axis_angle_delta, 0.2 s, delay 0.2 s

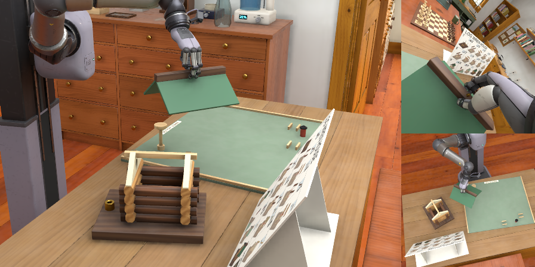R 518 -303 282, 0 0 -100, 60 -80 0, 13, tips 13 27 104, 20 52 105, 5 52 105, -8 36 47. Base. Camera 760 -1558 643, -16 91 -38, 98 18 2

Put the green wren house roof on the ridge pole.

position: -1.0 -13.9 0.0; rotation: -0.02 0.01 -1.00 14.0; gripper: 0.0; thumb: 0.3 1.9 -0.7; index: -0.1 -1.0 -0.3; middle: -0.1 -0.9 -0.3; ring: 0.0 0.0 0.0
base: 0.0 0.0 0.0
